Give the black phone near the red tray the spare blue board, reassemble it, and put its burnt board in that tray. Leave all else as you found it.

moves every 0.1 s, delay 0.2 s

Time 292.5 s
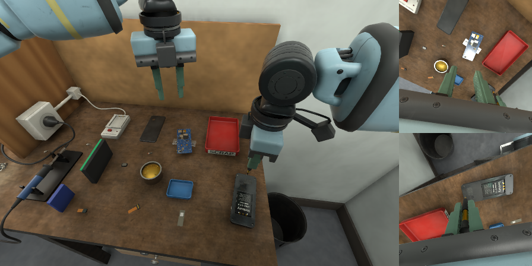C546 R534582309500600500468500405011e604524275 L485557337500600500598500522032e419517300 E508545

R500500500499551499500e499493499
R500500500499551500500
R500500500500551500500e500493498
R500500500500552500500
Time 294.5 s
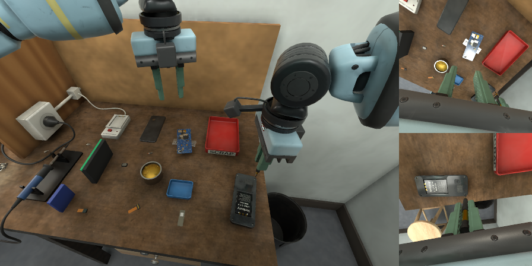C546 R536584308500600500503500600011e602513272 L485557337500600500598500522032e419517300 E508545

R502504500500449500500e503510502
R501504500500447500500e504512502
R501504500500447500500e503511502
R501504500500447500500e501508502
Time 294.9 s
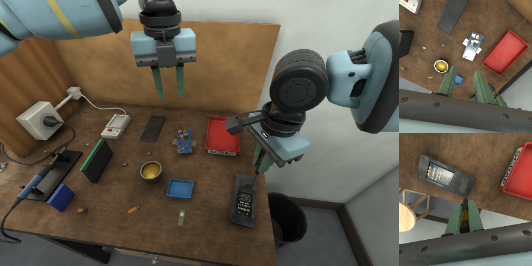C546 R536585308500600500444500583011e603516273 L485556337500600500598500522032e419517300 E508545

R501504500500447500500e501508502
R501504499500447500500e501509502
R501504499500447500500e502511502
R501504499500447500500e503510501
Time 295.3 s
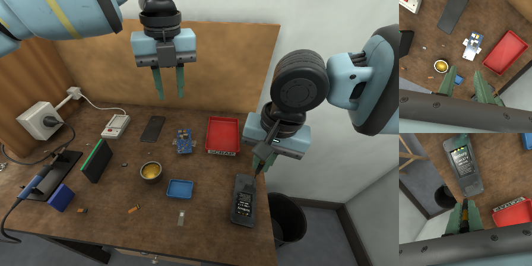C546 R537585308500600500402500518011e604519273 L485557337500600500598500522032e419518300 E508545

R501504500500447500500e500508502
R500504500499447500500e500507502
R500504500499447500500e500507502
R500504499500446500500e502509501
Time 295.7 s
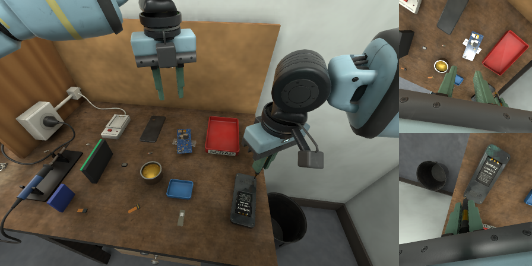C546 R537585308500600501419500442011e605522274 L485557337500600500598500522032e419517300 E508545

R501504499500447500500e502509501
R501504499500447500500e502509501
R501504499499447500500e501507501
R500504499499447500500e500506501
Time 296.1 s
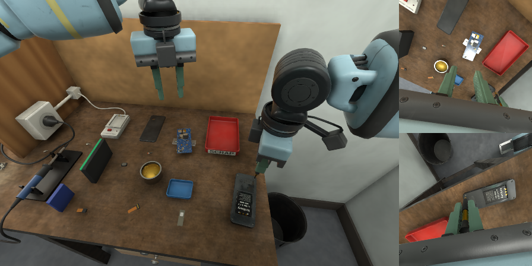C546 R537585308500600501485501401011e606525274 L485556337500600500598500522032e419517300 E508545

R500504500499446500500e501508501
R501504499500446500500e501509501
R501504499500447500500e502507500
R501504500499447500500e502506500
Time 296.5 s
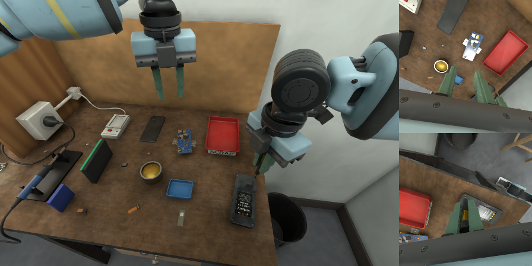C546 R537584308500600500561500421011e606527274 L485556337500600500598500522032e419517300 E508545

R501504500499447500500e500506501
R500504500500447500500e500506501
R501504500500447500500e500507501
R501504500500447500500e500507501
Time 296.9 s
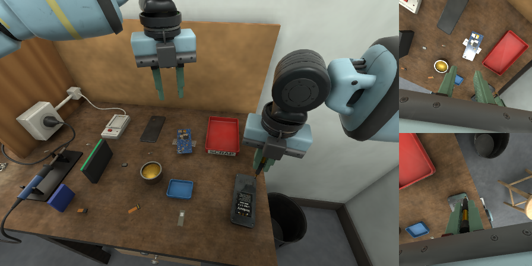C546 R537585308500600501599500489011e606529275 L485557337500600500598500522032e419517300 E508545

R501504500500447500500e500507501
R500504500500450500500e500506501
R501504499499469500500e499504501
R501504499499489500500e500501500
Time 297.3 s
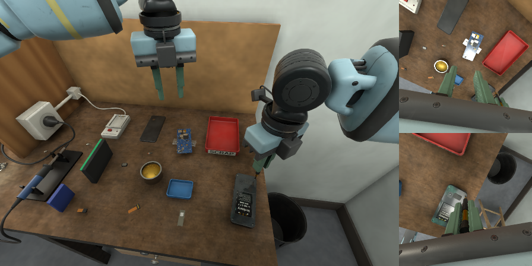C546 R537584308500600501577500563011e606531275 L485556337500600500598500522032e419517300 E508545

hold
hold
R501498500
R501493500500504499500
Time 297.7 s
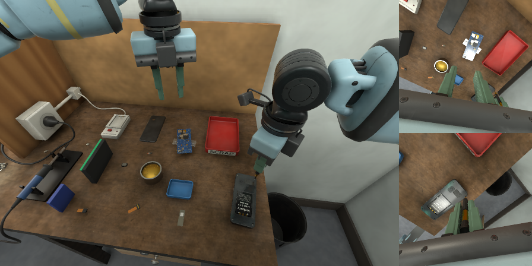C546 R537584308499600500565500576011e606531275 L485556337500600500598500522032e419517300 E508545

R500493500500522499500
R499496500500542500500
R500499500500551500500e500494499
R501500500500553500500
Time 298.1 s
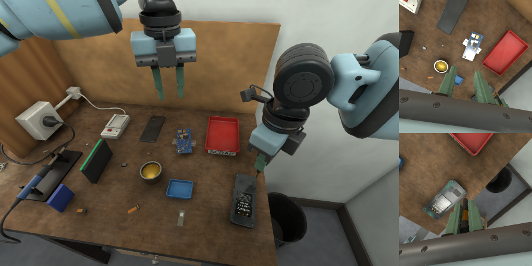C546 R537582308500600500581500559011e606529275 L485556337500600500598500522032e419517300 E508545

R500500500500553500500e500493499
R500501500499553500500
R500499500499552500500
R500499500500552500500e499493499 Le500500500
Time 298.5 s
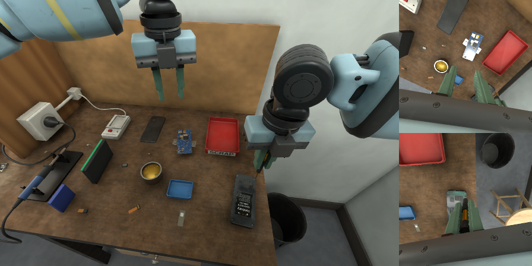C546 R537582308500600500598500483011e606527274 L485557337500600500598500522032e419518300 E508545

R500500500500553499500
R500500500500553499500
R500500500500553500500e499494499
R500500500500553500500
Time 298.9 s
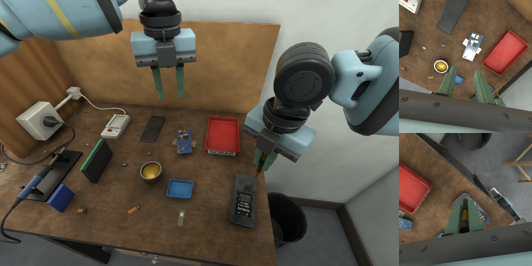C546 R537582308500600500556500417011e605525274 L485557337500600500598500522032e419518300 E508545

R500500500499553500500e499493499
R500500501500553500500
R500500500500553500500e499491498
R500501499500553500500
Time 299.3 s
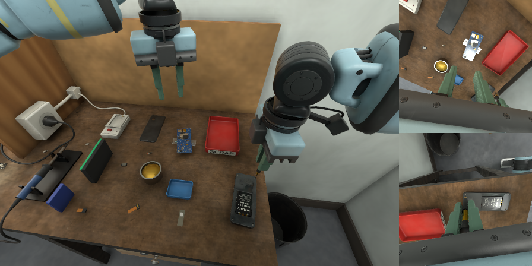C546 R537582308500600500478500402011e605522274 L485557337500600500598500522032e419517300 E508545

R500499500500553500500
R500499500499552500500e499494499
R500500500499552500500
R500500500500553500500e497489498
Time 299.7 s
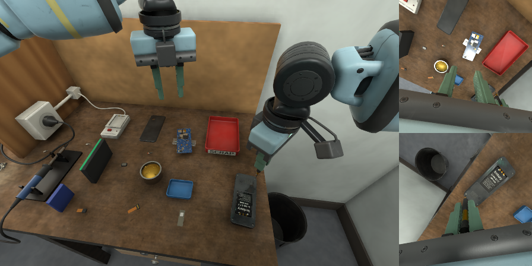C546 R537582308500600500414500448011e604519273 L485556337500600500598500522032e419517300 E508545

R500500500500553500500
R500499500500553500500
R500500500500553500500e497493499
R501500500500553500500
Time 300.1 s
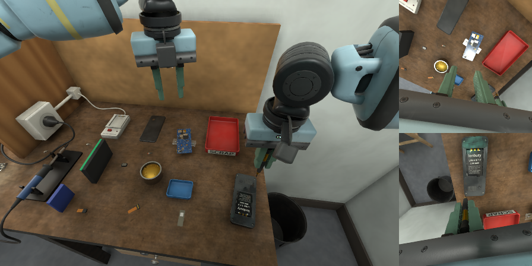C546 R537582308500600500403500526011e604515272 L485556337500600500598500522032e419517300 E508545

R500500500500553500500e496489498
R500500500500552500500
R500499501500552500500
R500500500500549500500e495490498
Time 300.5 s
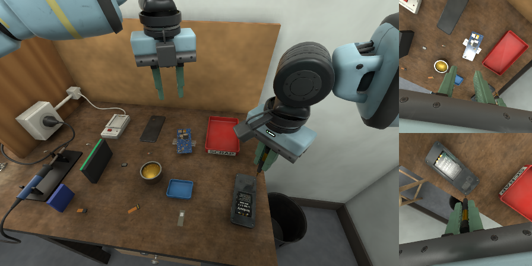C546 R537582308500600500452500588011e602511271 L485557337500600500598500522032e419517300 E508545

R500500500500531500500
R500500500500511500500
hold
hold
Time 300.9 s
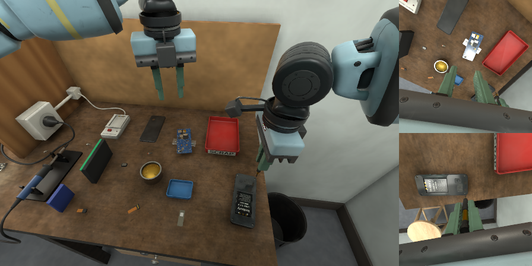C546 R537582308500600500507500600011e601508271 L485556337500600500598500522032e419517300 E508545

R499506499
R498511499500496500500
R499509500500478500500
R501504500500458500500e503508502
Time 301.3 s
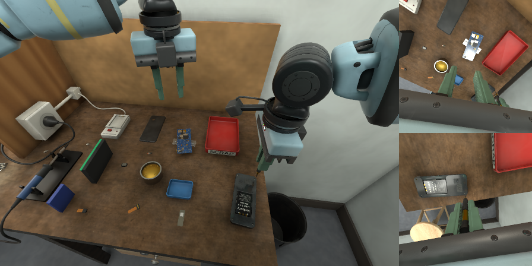C546 R537584308500600500507500600011e601509272 L485556337500600500598500522032e419517300 E508545

R501504500500449500500e504510502
R501504500500447500500e504511502
R501504500500447500500e504511502
R501504499500447500500e503510502
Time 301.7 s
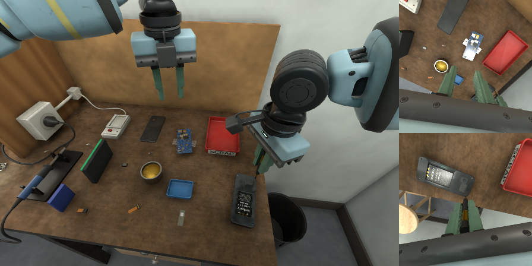C546 R537585308500600501448499585011e602513272 L485557337500600500598500522032e419518300 E508545

R501504499500446500500e502509502
R500504499499446499500
R500504499499447499500
R500504500500447500500e503511502
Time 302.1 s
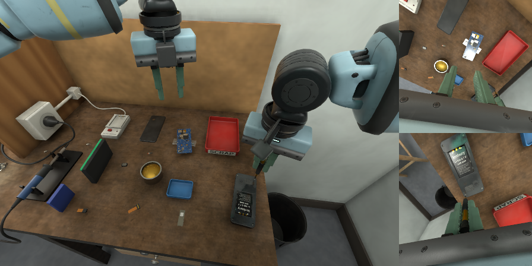C546 R537584308499600501402499522011e604516273 L485556337500600500598500522032e419517300 E508545

R501504499500447500500e502507501
R501504499500447500500e501506501
R500504499499447500500e503509501
R500504499499446500500e501509502
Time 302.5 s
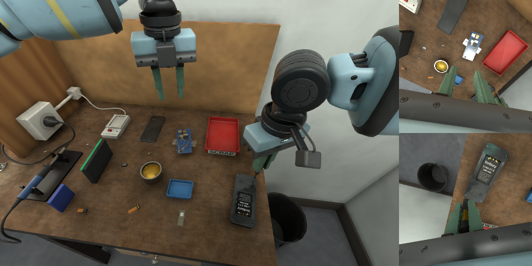C546 R537584308500600501416500445011e605519273 L485557337500600500598500522032e419518300 E508545

R500504499500446500500e501510502
R500504499500447500500e502508501
R501504499499447500500e501506501
R500504499499447500500
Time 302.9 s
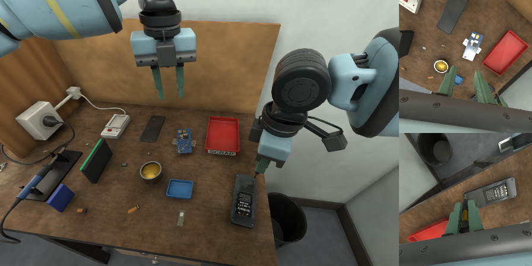C546 R537584308500600501481501402011e605522274 L485556337500600500598500522032e419517300 E508545

R500504499499447500500
R501504499500446500500e501508501
R501504499500446500500e501505501
R501504499499447500500e500506501
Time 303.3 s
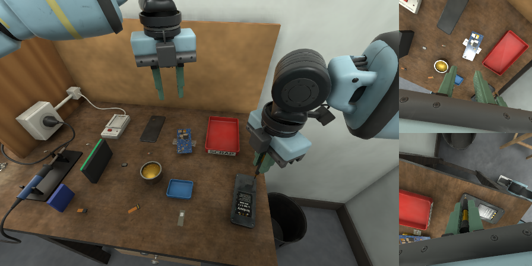C546 R537584308500600501558501418011e606525274 L485556337500600500598500522032e419518300 E508545

R501504499499447500500e501508501
R501504499500447500500e500506501
R501504499500447499500
R501504499500447499500
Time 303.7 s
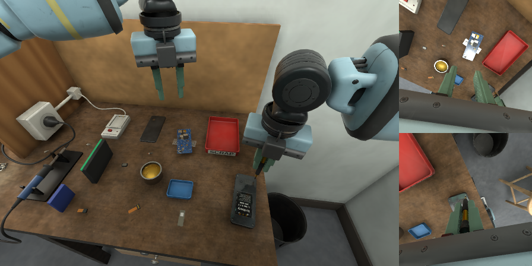C546 R537584308499600501599501485011e606527274 L485556337500600500598500522032e419517300 E508545

R501504500499446499500e500505501
R501503500499450500500
R501498499500469500500
R501492499500493499500
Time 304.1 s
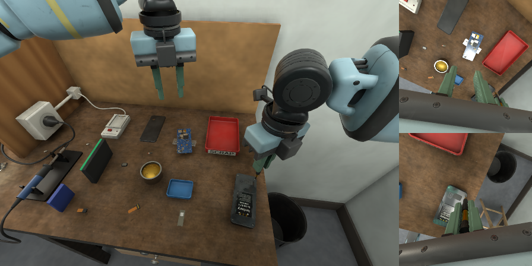C546 R537585308500600500580500560011e606529275 L485557337500600500598500522032e419518300 E508545

R500492500500520500500
R499496500500542500500e498493500
R500500500499551500500e498492500
R500500500499552500500
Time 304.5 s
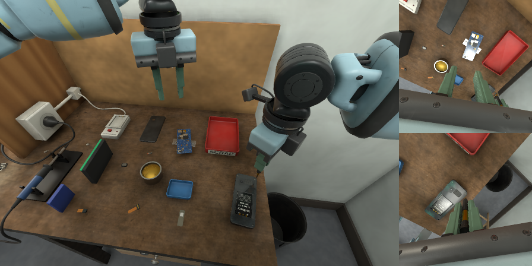C546 R537582308500600500583500556011e606528274 L485557337500600500598500522032e419518300 E508545

R500500500500552500500
R500500500500553499500e499493499
R501500500500553499500
R500500501500552500500e499493499
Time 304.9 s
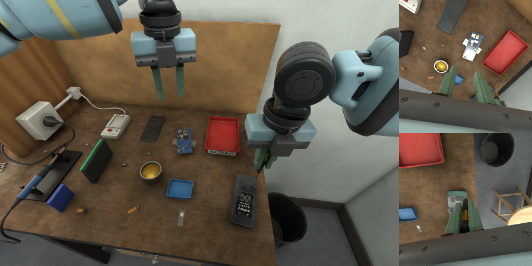C546 R537582308500600500598500479011e606525274 L485556337500600500598500522032e419517300 E508545

R500500500500553500500
R500500500499553500500e499494499
R500500500500552500500
R500499500500553500500e500493498
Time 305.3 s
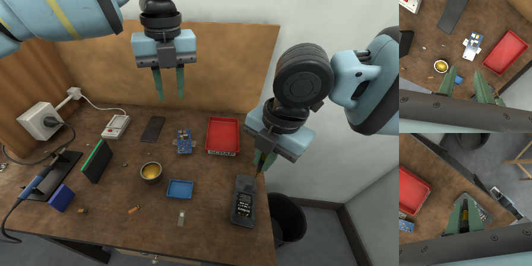C546 R537583308500600500553500415011e605523274 L485557337500600500598500522032e419518300 E508545

R500500500500553500500
R500500500500553500500e498492499
R500500500499553500500
R500500500499552500500e498493499
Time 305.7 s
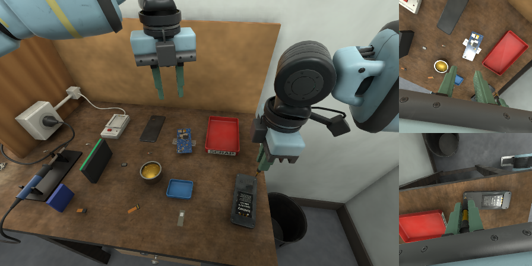C546 R537582308500600500475500403011e605519273 L485556337500600500598500522032e419517300 E508545

R500500500500552500500
R500499500500553500500e498491498
R500500500500553500500
R500500500500553500500e497490498
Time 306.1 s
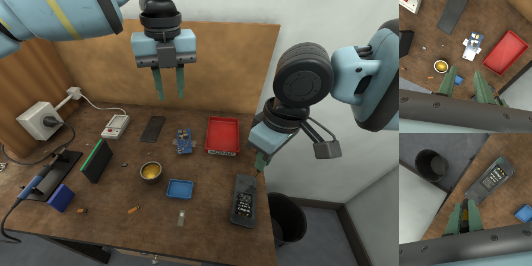C546 R537582308500600500413500451011e604516272 L485557337500600500598500522032e419518300 E508545

R500500500500552500500
R500499500500552500500
R500500500499553500500e496490498
R500500500500553500500
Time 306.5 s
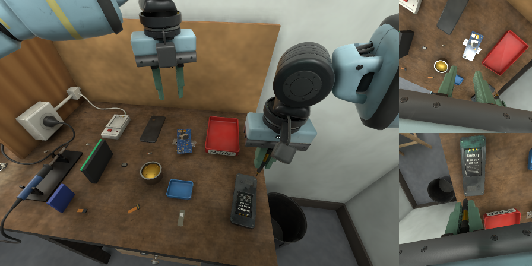C546 R537582308500600500404500529011e603513272 L485557337500600500598500522032e419518300 E508545

R500500500500553500500
R500500500500553500500e495488497
R500500500500552500500
R500499500500549500500
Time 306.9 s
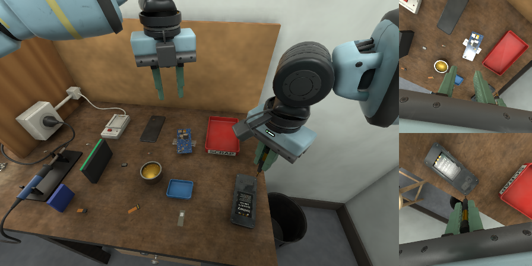C546 R537582308500600500455500589011e601508271 L485556337500600500598500522032e419517300 E508545

R501500500500531500500
hold
hold
R500500500500500500500
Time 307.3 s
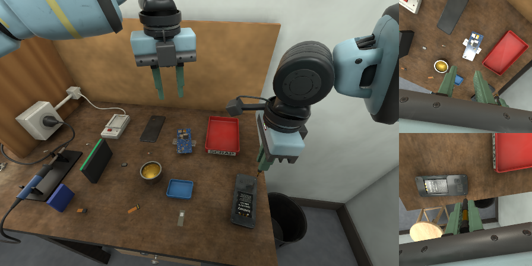C546 R537582308500600500510500599011e600505270 L485556337500600500598500522032e419517300 E508545

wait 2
R498501500
R497502500
R498506500e496499502
R499510500500496500500
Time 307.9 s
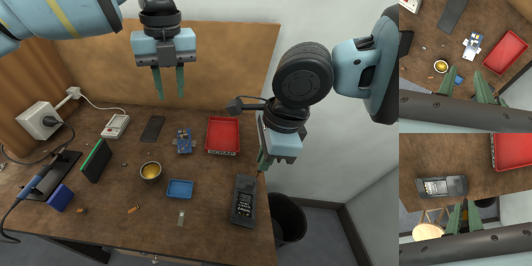C546 R536582308500600500511500599011e599505270 L485556337500600500598500522032e419517300 E508545

R501507500500478500500
R502503499500458500500
R502504499500449500500e506511502
R501504499500448500500e503508502
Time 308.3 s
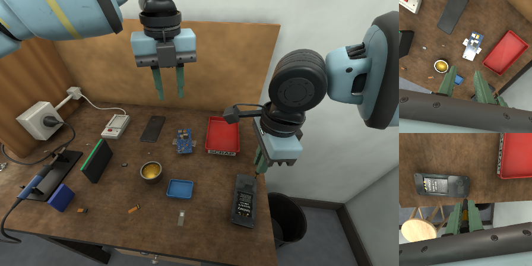C546 R536584308500600500478500597011e601508271 L485557337500600500598500522032e419518300 E508545

R501504499500447500500
R501504499500446500500
R501504499500447500500e502511503
R501504499500447499500e502508502
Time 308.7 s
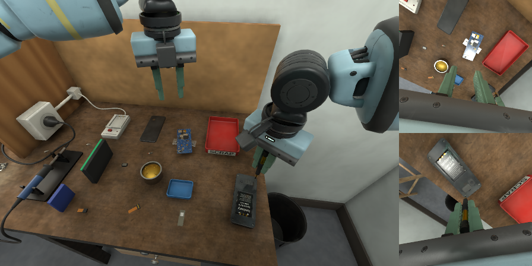C546 R537585308499600500414499552011e603513272 L485557337500600500598500522032e419518300 E508545

R501504499500447500500e503510502
R501504499499447500500e503510502
R501504499500447500500e503511502
R501504499500447500500e502510502
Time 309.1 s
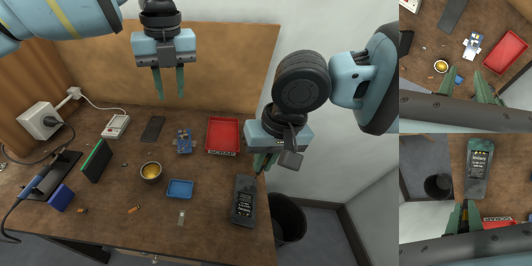C546 R537584308500600500403500475011e604516273 L485557337500600500598500522032e419518300 E508545

R501504500499447500500e502510502
R501504500499447500500e502510502
R500504499500447500500e503509501
R500504499500447500500e503509501
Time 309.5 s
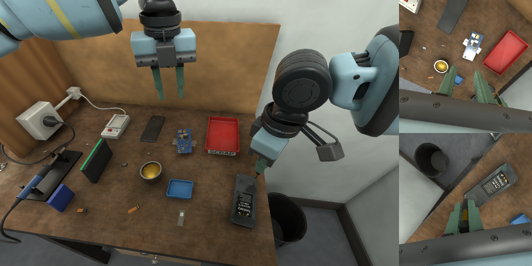C546 R537584308500600500451500413011e605519273 L485556337500600500598500522032e419517300 E508545

R500504500499447500500e503509501
R500504500499446500500e503510501
R500504499499446500500e502508501
R501504499499447500500e501506501
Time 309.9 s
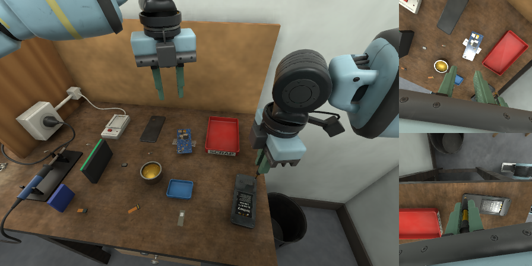C546 R537584308500600501529501404011e605522274 L485556337500600500598500522032e419517300 E508545

R501504500499447500500e502508501
R501504500499447500500e502509501
R500504500499447500500e501509502
R500504500500447500500e501507501
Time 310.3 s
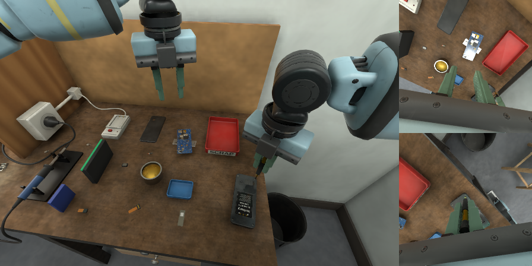C546 R537585308500600501589500454011e606525274 L485557337500600500598500522032e419518300 E508545

R500504499500447500500e500506501
R500504499500447500500e500506501
R500504499499447500500e501508501
R500503500499451500500e500505501
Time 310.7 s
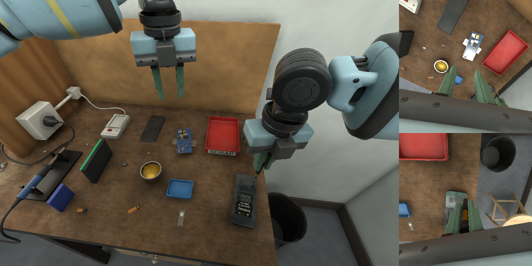C546 R537584308500600501595500532011e606527274 L485556337500600500598500522032e419517300 E508545

R500497500499469500500
R501492500500492500500
R501492500500520500500
R500496500500542500500
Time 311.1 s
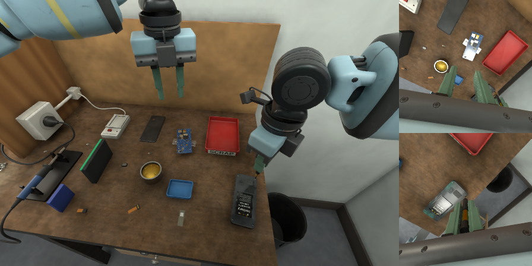C546 R537583308500600500571500570011e606527274 L485556337500600500598500522032e419517300 E508545

R500500500500551500500e499495499
R500500500500553500500
R500500500500553500500e498491499
R500500500499552500500
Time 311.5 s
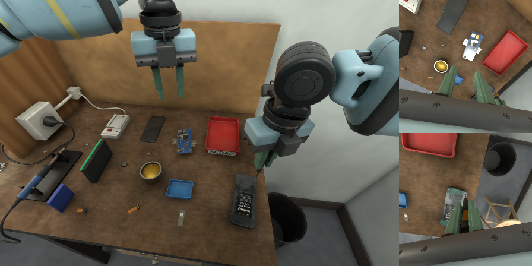C546 R537582308500600500600500506011e606525274 L485556337500600500598500522032e419517300 E508545

R500500500499552500500
R500500500500553499500e499493499
R500500500500553499500
R500499500500552500500e499491498
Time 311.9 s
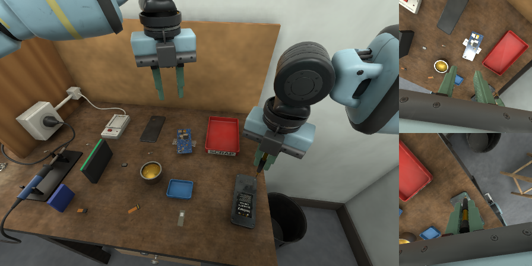C546 R537582308500600500574500433011e605522274 L485557337500600500598500522032e419518300 E508545

R500500500500552500500
R500499500500553500500
R500500500499553500500e498493499
R500500500500552500500
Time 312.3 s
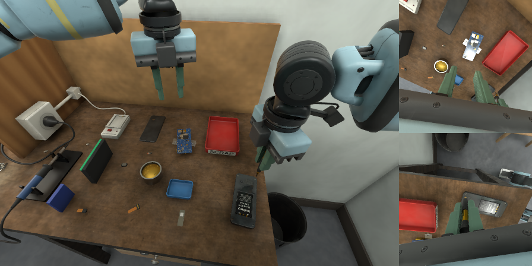C546 R537582308500600500503500400011e605519273 L485556337500600500598500522032e419517300 E508545

R500500500500552500500e498491498
R500500500500553500500
R500500500500553500500e498491498
R500500500500552500500
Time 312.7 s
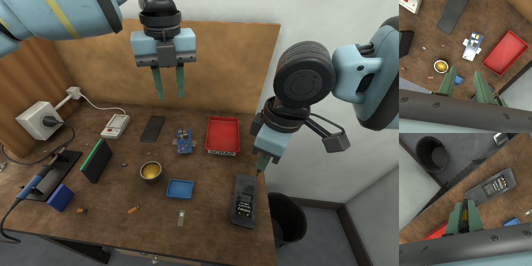C546 R537582308500600500430500429011e604515272 L485556337500600500598500522032e419517300 E508545

R500500500499553500500e497490498
R500500500499553500500
R500500500500553500500
R500500500500552500500e496489497
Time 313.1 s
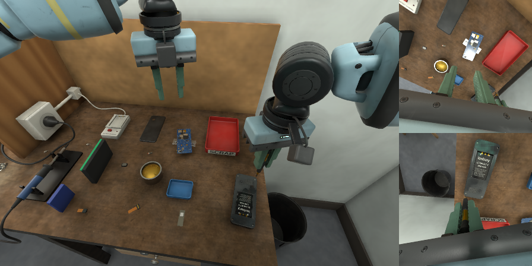C546 R537582308500600500400500501011e602512272 L485557337500600500598500522032e419517300 E508545

R500500500500552500500
R500499500500553500500
R501500500500553500500e495488497
R500500500500553500500
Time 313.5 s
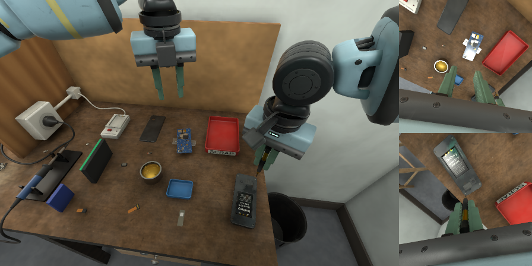C546 R537582308500600500431500573011e601507270 L485556337500600500598500522032e419517300 E508545

R500499500500552500500
R500500500500549500500e493488497
R500500500500530500500
R500500500500510500500
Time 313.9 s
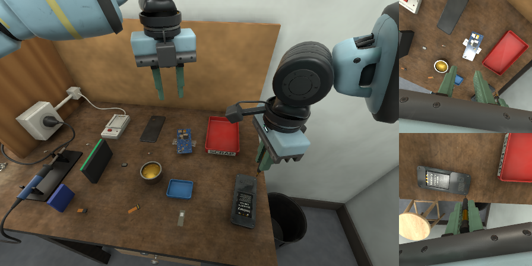C546 R537582308500600500503500600011e598502269 L485557337500600500598500522032e419517300 E508545

hold
hold
R500506500500500500500e502509504
R499511499500497500500e505516506
